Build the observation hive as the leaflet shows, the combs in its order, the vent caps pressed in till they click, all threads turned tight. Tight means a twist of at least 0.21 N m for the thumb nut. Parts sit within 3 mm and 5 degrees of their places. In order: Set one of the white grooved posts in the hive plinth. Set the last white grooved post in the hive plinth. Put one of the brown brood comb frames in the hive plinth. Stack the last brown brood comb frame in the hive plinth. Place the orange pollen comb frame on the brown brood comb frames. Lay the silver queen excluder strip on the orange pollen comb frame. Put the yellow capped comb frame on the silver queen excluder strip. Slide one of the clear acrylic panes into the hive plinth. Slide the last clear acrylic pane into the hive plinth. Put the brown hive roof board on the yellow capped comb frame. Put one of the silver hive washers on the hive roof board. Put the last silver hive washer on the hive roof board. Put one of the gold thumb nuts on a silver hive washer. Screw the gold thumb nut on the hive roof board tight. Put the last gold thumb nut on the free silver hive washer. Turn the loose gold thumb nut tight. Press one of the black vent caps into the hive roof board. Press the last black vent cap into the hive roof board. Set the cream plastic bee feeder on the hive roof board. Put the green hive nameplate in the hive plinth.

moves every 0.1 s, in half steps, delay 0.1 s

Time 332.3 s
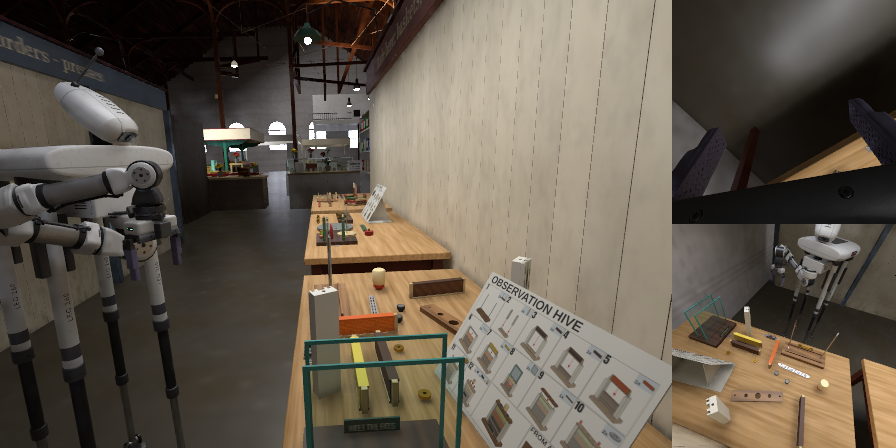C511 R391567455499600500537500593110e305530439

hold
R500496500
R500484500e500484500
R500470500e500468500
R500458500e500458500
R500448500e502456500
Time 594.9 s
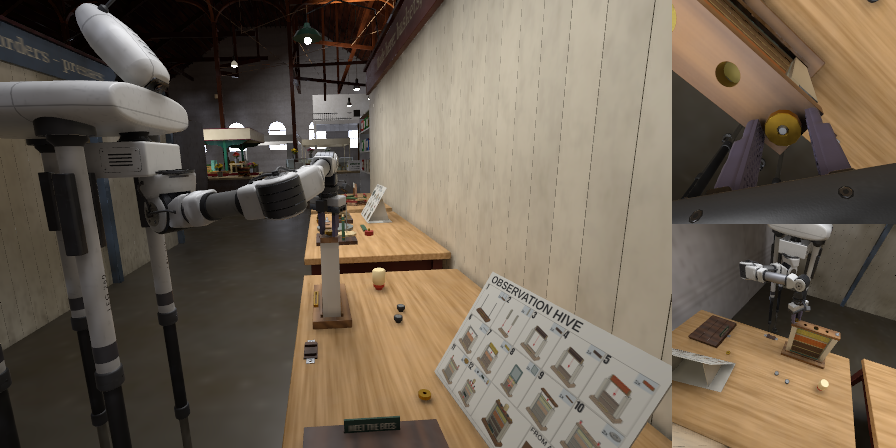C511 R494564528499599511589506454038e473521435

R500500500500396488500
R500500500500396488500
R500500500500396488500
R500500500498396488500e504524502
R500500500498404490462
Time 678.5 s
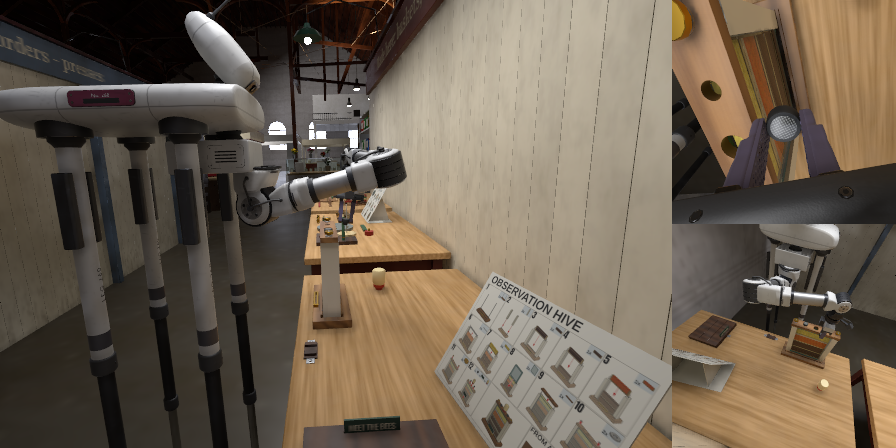C511 R504557571484599500599516504029e535508484

R429462531500500508500
R445480524500500506500
R469504515
R490520506
R500518500
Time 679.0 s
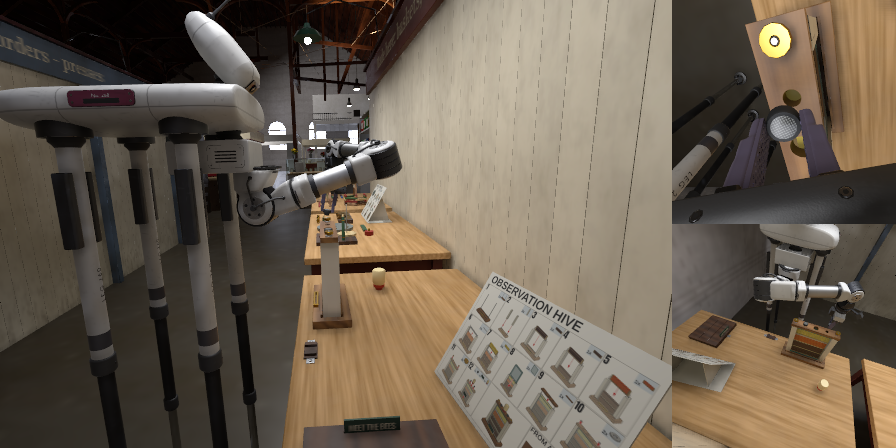C511 R492553576481598499598519504029e534505492

hold
hold
hold
R500502502
R502506502
R502510502
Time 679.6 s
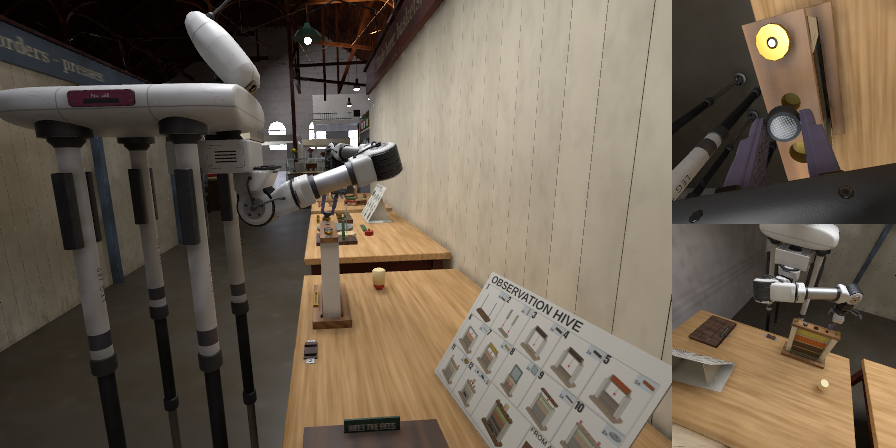C511 R493555576481598499598519504029e535506492

R500512502
R500512500
R500510500
R500510500
R500512500
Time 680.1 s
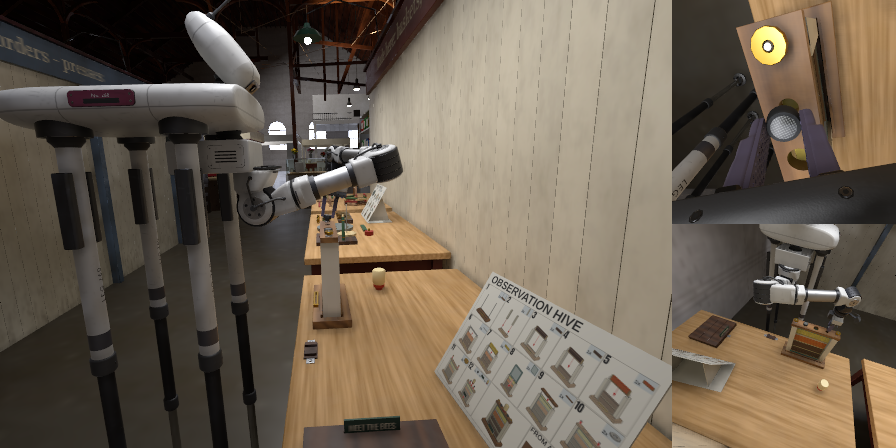C511 R493558577481598499598519504029e535507492

R500512500
R500512500
R500510500
R500508500
hold
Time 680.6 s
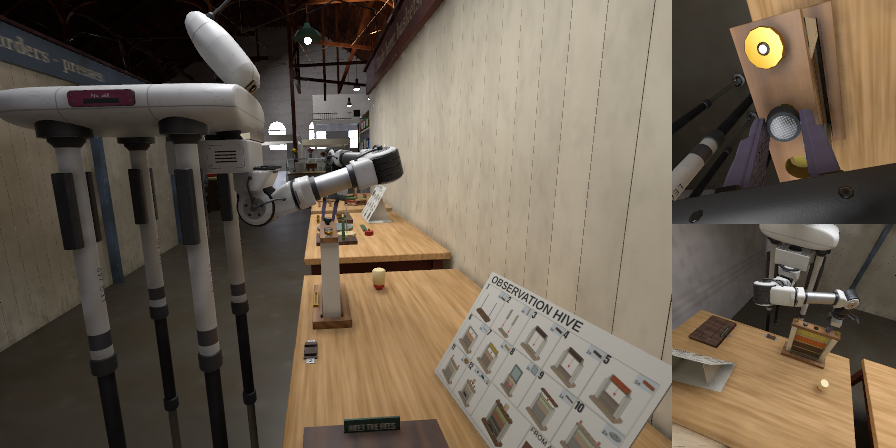C511 R493561577481598499598519504029e535508492

R502504500
hold
R502502500
R502502500500500496500
R502502500500500490500
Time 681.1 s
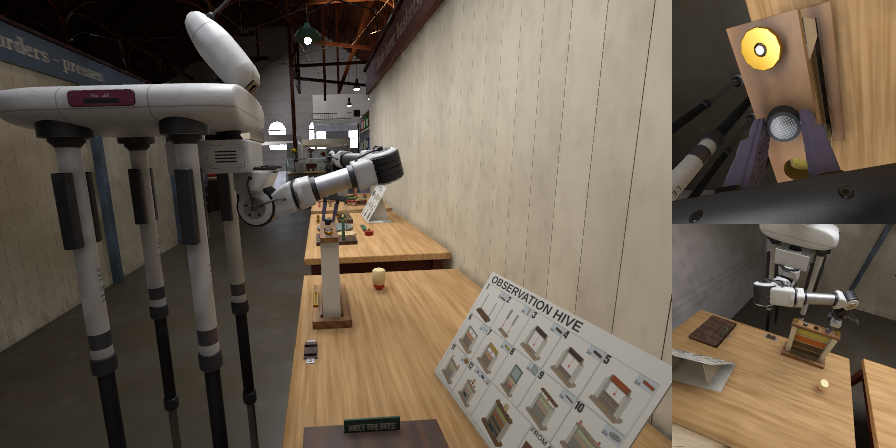C511 R493561577482598499598518504029e535508492

R500502500501500484500
R498504500501500480500
R498504500501500480500
R498504500501500482500
R498506500500500488500
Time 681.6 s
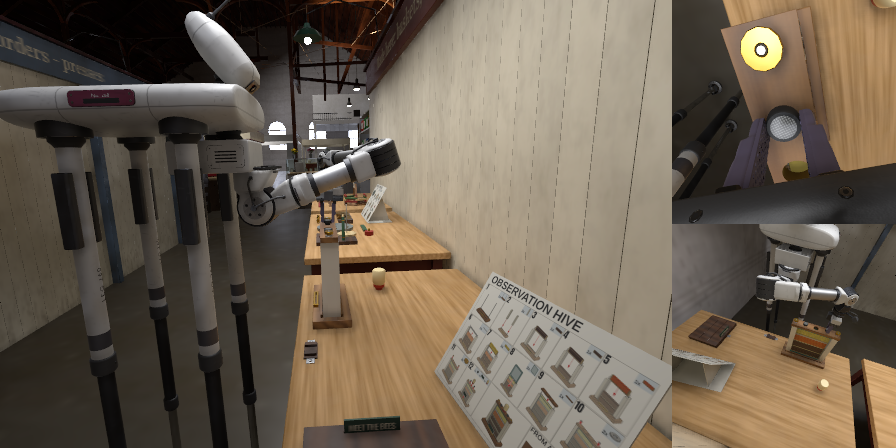C511 R493562577498600500600502504029e533501495

R498506500
R500508500
R500508500500500500500
R500508500
R500500500
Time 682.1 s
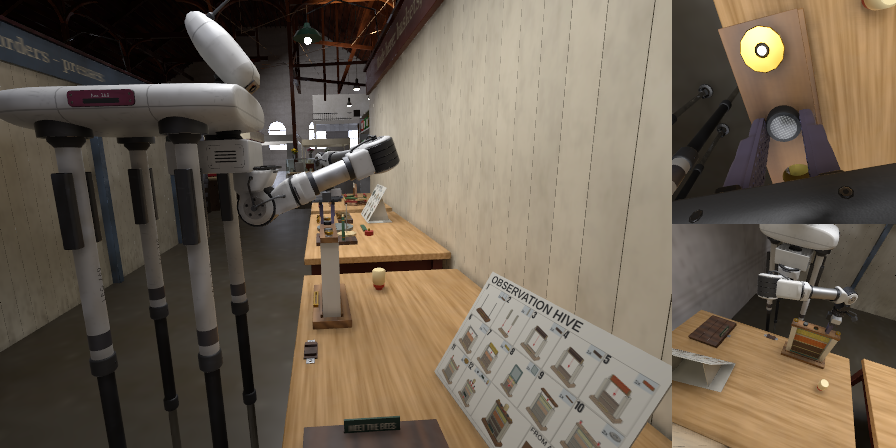C511 R493563577501600500600499504029e533501496

hold
hold
hold
hold
hold
R498500500e504508500
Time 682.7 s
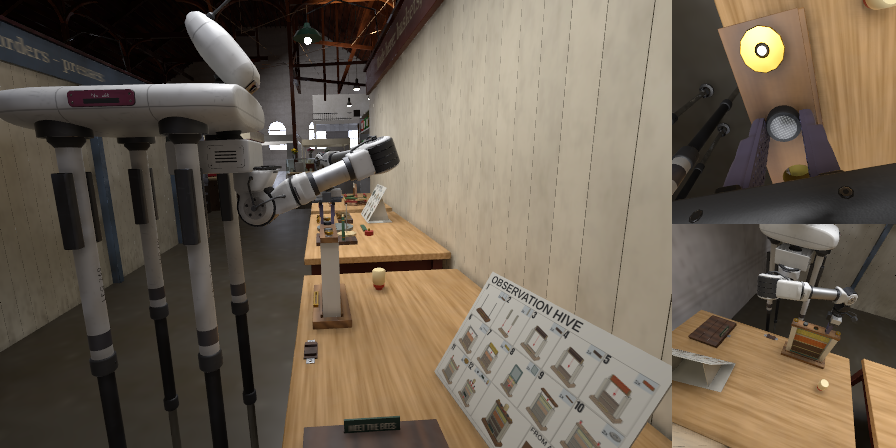C511 R492564577500600500600500504029e533501496

R498504500e506518504
R498506500e508524506
R498510500e510526502
R498512500e506518504
R500514500
